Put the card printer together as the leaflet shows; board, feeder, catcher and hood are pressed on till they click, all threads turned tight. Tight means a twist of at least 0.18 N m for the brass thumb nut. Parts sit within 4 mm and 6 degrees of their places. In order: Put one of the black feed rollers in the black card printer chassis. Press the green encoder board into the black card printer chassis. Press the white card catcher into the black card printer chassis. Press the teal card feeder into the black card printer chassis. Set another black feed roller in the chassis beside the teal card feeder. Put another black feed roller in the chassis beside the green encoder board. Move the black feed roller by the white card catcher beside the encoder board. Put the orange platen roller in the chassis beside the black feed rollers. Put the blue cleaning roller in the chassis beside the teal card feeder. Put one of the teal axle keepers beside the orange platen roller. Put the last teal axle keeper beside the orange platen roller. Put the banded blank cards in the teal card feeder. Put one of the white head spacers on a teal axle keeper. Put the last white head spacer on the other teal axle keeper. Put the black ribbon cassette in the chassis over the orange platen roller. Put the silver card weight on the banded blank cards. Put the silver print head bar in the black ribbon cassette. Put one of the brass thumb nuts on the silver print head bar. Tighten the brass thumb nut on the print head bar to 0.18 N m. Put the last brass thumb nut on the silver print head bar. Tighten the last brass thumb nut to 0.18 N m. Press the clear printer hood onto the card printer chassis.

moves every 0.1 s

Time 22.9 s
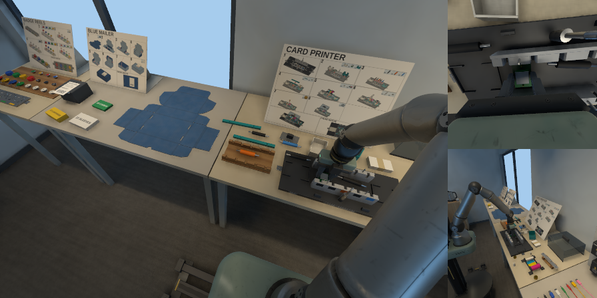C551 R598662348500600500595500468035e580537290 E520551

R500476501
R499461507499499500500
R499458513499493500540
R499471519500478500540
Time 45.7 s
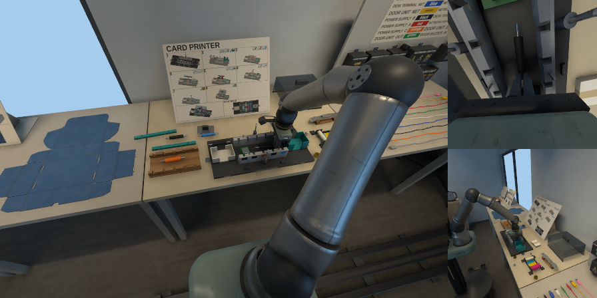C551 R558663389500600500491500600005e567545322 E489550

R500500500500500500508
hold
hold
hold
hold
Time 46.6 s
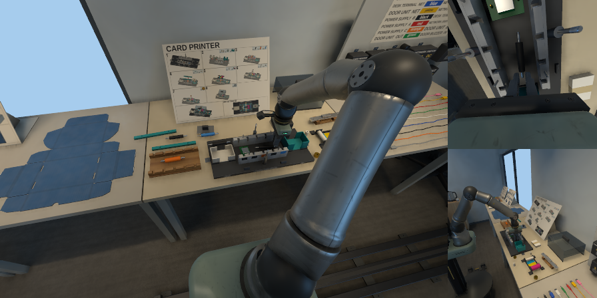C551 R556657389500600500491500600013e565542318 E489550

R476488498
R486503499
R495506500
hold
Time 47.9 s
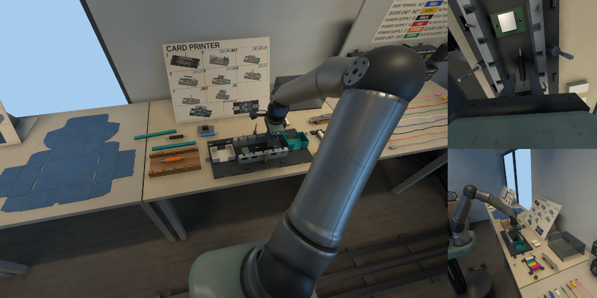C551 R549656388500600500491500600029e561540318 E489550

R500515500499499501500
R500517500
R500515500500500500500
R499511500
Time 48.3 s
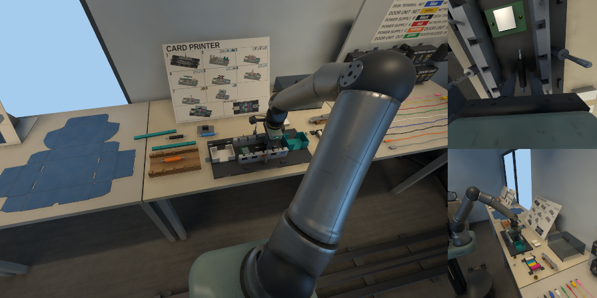C551 R548663388499600500490500600029e563543322 E489550

R500506500
R501502500500500500472
hold
hold
hold
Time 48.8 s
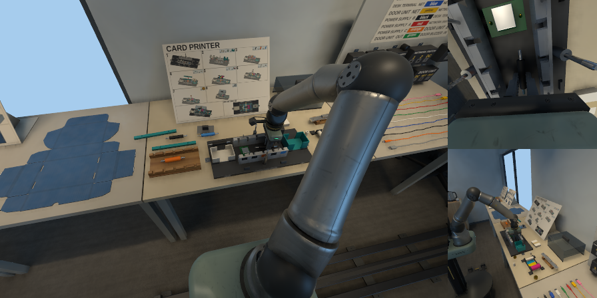C551 R549664388499600500490500600015e563544323 E489550

R500498500
R500491500
R500481500
R500469499500501500500
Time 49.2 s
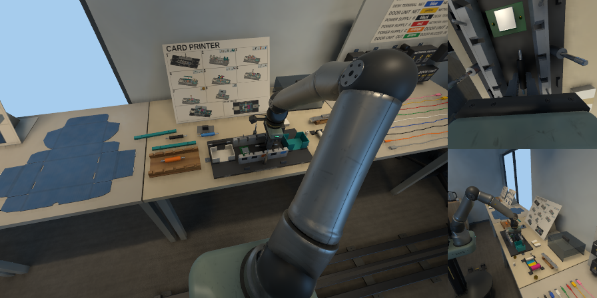C551 R549661388499600500490500600015e562542320 E489550

R500462499500504500500
R500470499500517500500
R501484498499530500500
R500492498499536500500
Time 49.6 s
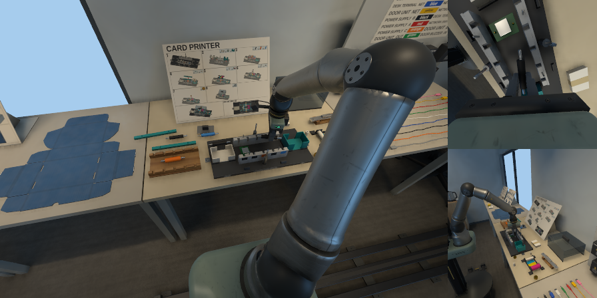C551 R549647388500600500509500600015e558536314 E489550

R500494498500538500500
R501497498500538500500
R501499498500538500500
R500500498500538500500
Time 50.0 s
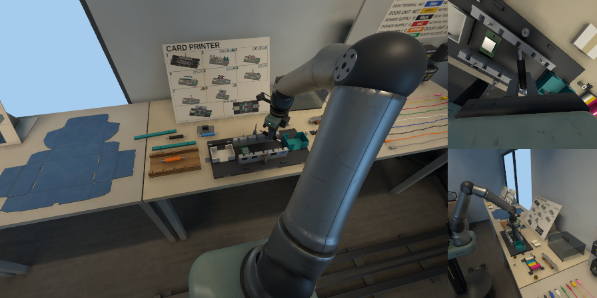C551 R549645387499600500562500578015e552534313 E489550

R500501497499538500500
R501503498499536500500
R501505499500532499500
R500510499500519500500
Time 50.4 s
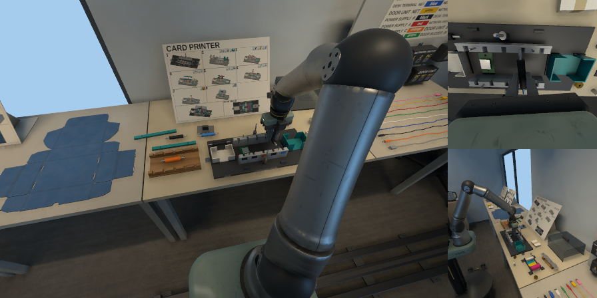C551 R549647386500600500596500527015e548534314 E489550

R500515499500506500500e504504506
R500511499
R500504499
hold
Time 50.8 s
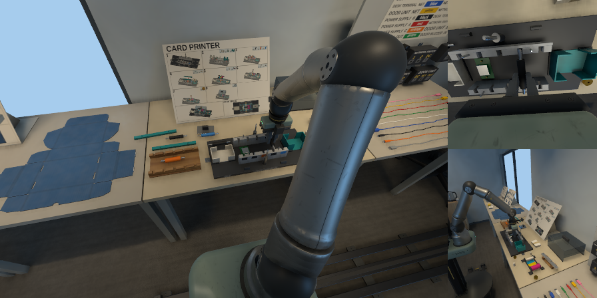C551 R549651385500600500598500522015e549535316 E489550

hold
R500504500501500500500
R500508500
R500508501
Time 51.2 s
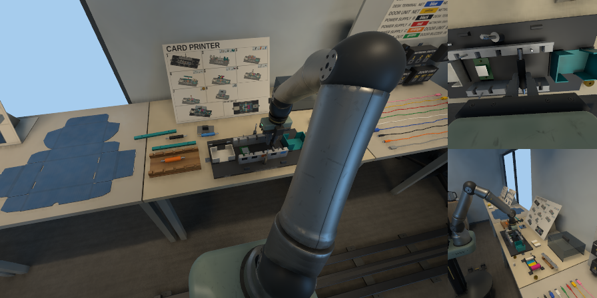C551 R549653385500600500598500522015e549535316 E489550

R500507501
R500508500
R500509500
R500509500
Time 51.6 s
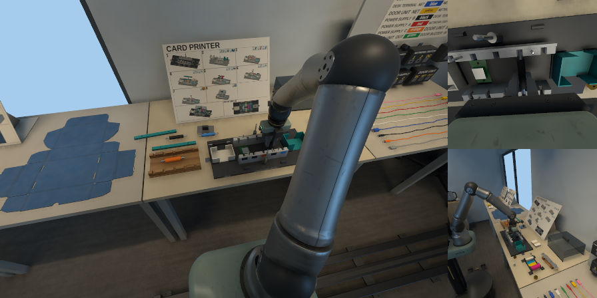C551 R549657385500600501598500522015e550537318 E489550

R500507500
R500504500
hold
R500500500500501500500
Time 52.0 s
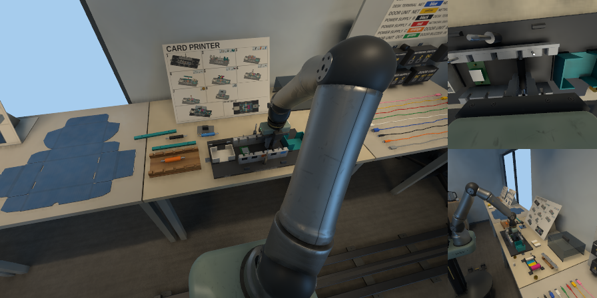C551 R549659385500600501598500522015e550538319 E489550

hold
hold
R500500500500500500510
hold
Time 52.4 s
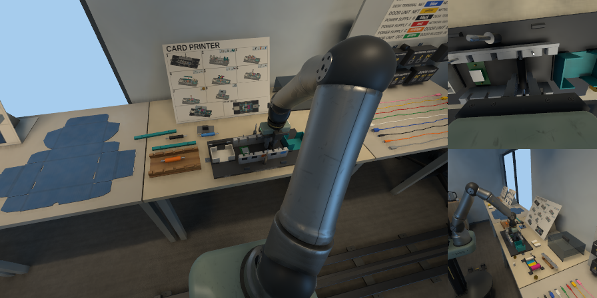C551 R549659385500600501598500521025e550538319 E489550

R500499500
R500493500
R498483500500499500500
R489471502500496500500
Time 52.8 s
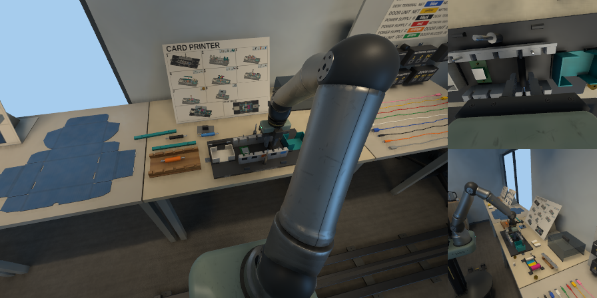C551 R549656385500600501598500521025e549536317 E489550

R477465505500491500500
R460476508500483500500
R446491511500476500504
R440500513500474500500
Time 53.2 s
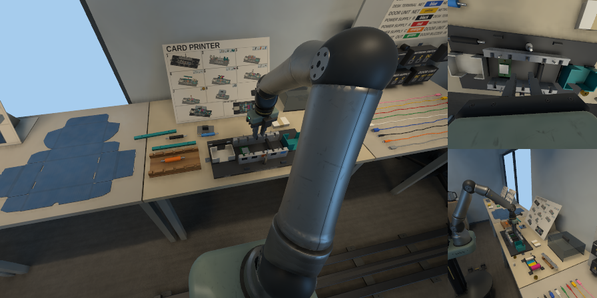C551 R536645388500600501592500540025e544534315 E489550

R439501511500474500500
R439501512500474500500
R439501512500474500500
R439502512500474500500
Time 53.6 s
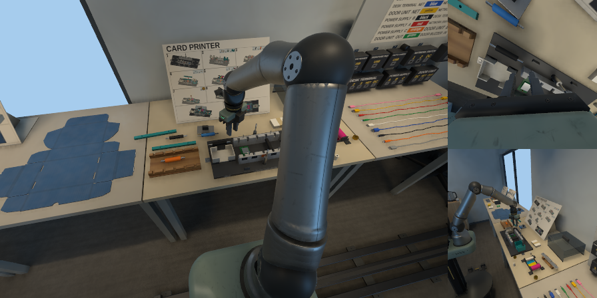C551 R508645393500600501568500573029e536538323 E489550

R440501512500475500500e483519523
R439501512500475500500
R440501512500474500500
R439502512500474501500
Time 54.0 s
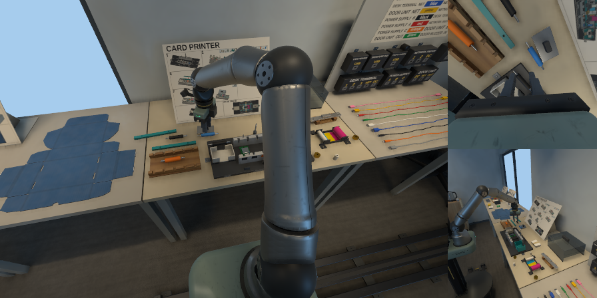C551 R481645398500600500534500594029e526547333 E489550

R440502512500474501500
R440503512501474500500
R442506511501475500500
R455517509500481500500
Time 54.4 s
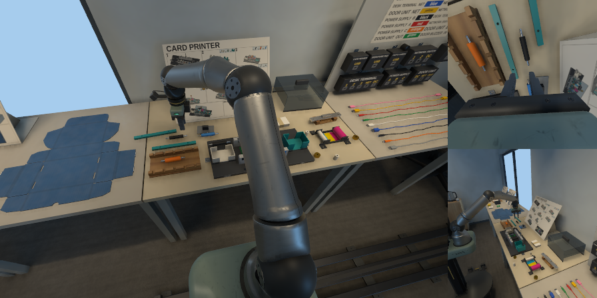C551 R451647403500600500490500599029e511561341 E489550

R469527506500488500500
R485526504501494500500
R495519501
R500510500
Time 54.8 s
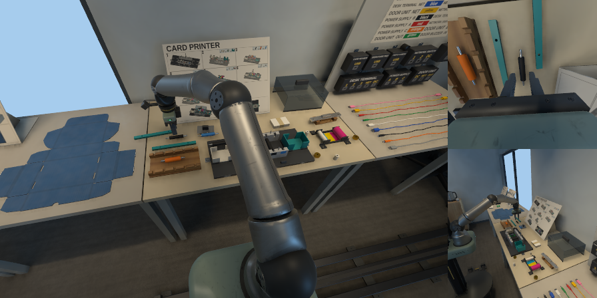C551 R443657405500600500478500598029e504571345 E489550

hold
hold
R500500500
hold
R500504500
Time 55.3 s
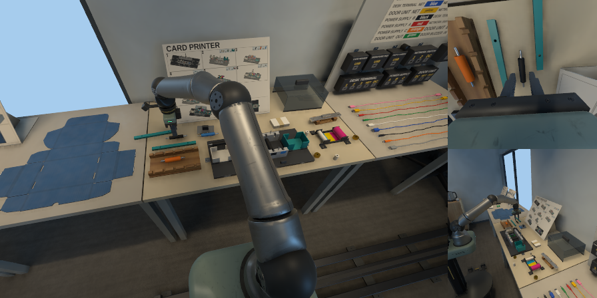C551 R443658405500600500478500598029e504571345 E489550

R500509500500500501500
R500515501
R500517501
R500515500
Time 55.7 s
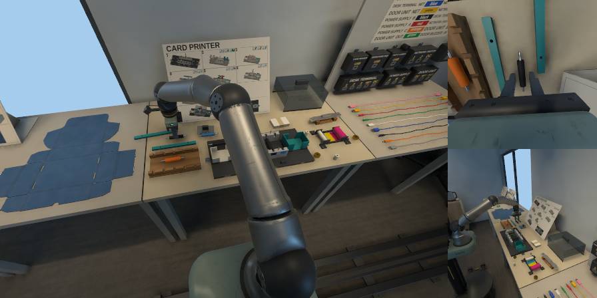C551 R443664405499600500478500598029e504573346 E489550

R500511500
R500506500
R500502500500500500471
hold
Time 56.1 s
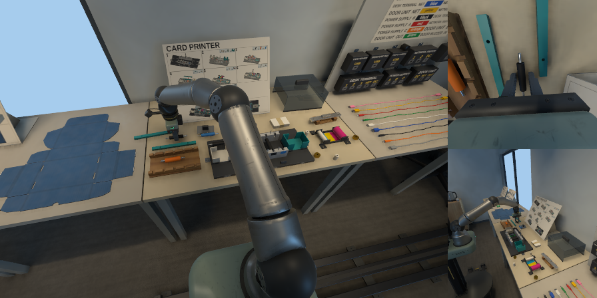C551 R443667405499600500478500598015e504575347 E489550

hold
hold
R500498500
R500491500
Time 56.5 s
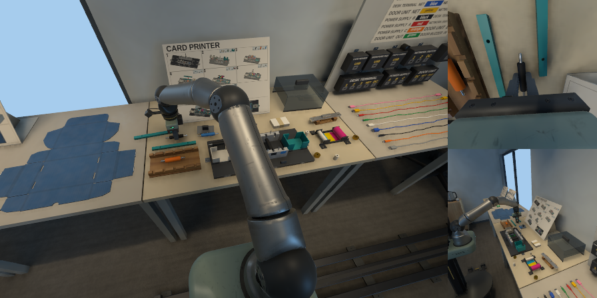C551 R443667405499600500478500598015e504575347 E489550

R502482499
R510472496500505500500
R522468493499512500500
R540476487499523500500
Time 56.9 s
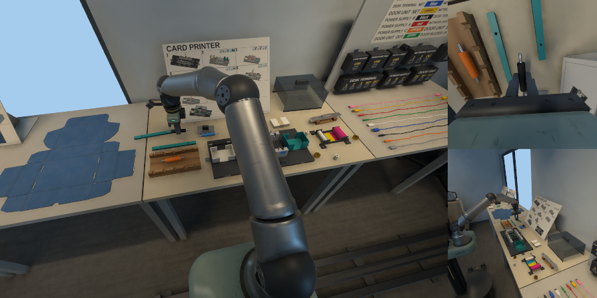C551 R448656404499600500487500599015e508566344 E489550

R554488482500533500500e535460481
R561493479500537500500
R562495478499538500500
R562496478499538499500
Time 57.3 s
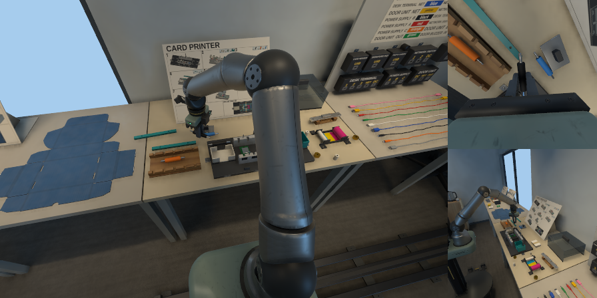C551 R477652394499600501547500588015e523548333 E489550

R562496479499537499500
R561496479499537500500
R561496479499537500500
R559496479499535500500
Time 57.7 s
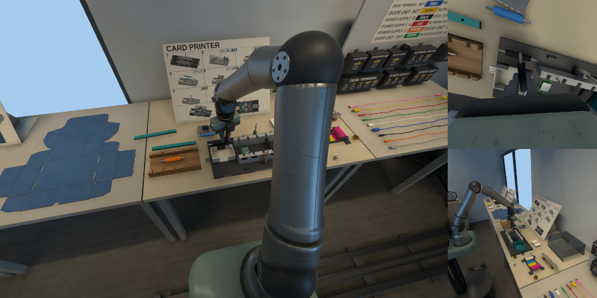C551 R504650385499600500588500548015e532537321 E489550

R553497481499531500500
R536501488500522499500
R519505494500512499500
R507505497
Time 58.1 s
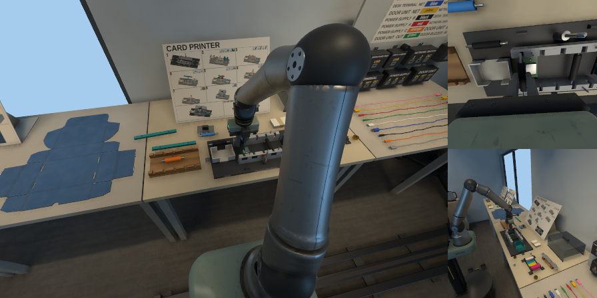C551 R518651380500600500598500521015e536532314 E489550

hold
R500500501
hold
R500500500
hold
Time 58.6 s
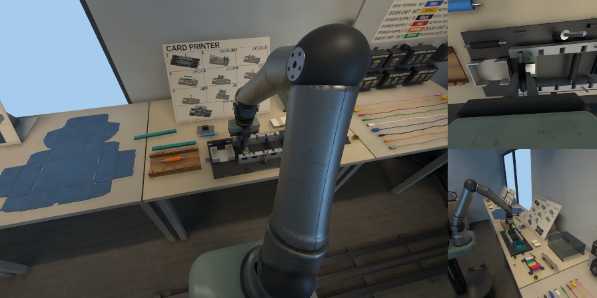C551 R518651380500600500598500521015e536533314 E489550

R500502500
R500506500
R499508500
R499508500
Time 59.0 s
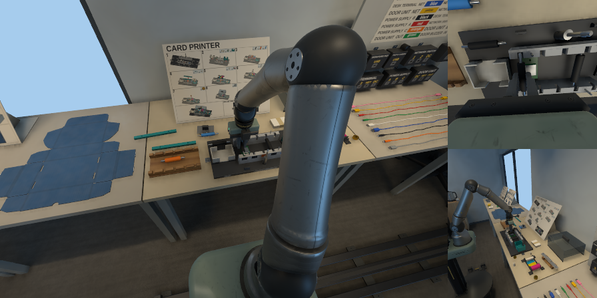C551 R518654380500600500598500522015e536533316 E489550

R500508500
R500508500
R500508500
R500509500
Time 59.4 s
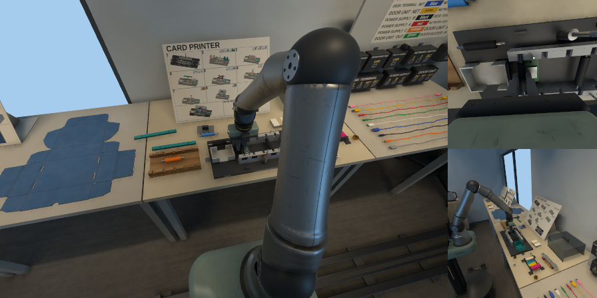C551 R518657380500600500598500522015e536535318 E489550

R500507499
hold
hold
hold
R500500500500500500510
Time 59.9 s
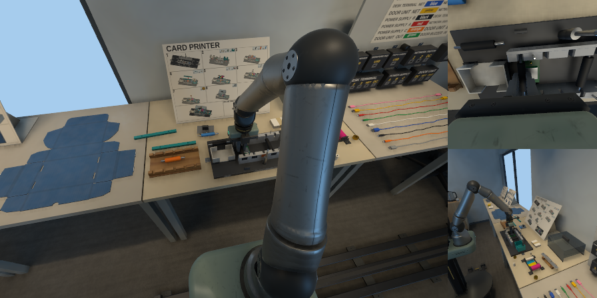C551 R518659380500600500598500522015e535535319 E489550

hold
hold
hold
R500496501
R500488501
